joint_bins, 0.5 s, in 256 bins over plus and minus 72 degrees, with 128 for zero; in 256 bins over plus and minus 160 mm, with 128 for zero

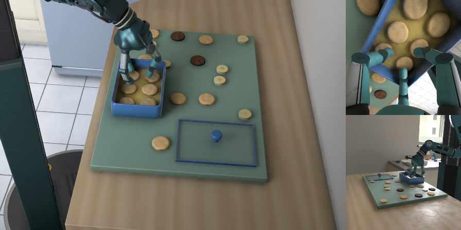R joints 58 -32 136 25 -67 134, 218 -147 972, 4 -14 -99, -96 28 -8, 49, tips 0 -32 153, 27 16 153, -30 17 154. Torso joints 836. Base. Camera -48 -1098 1829, 26 65 -72, 94 -33 4

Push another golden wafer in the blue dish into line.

128 130 139 126 116 134 81 128 128 128 128 128 128 132 126 127 128 128 128 128
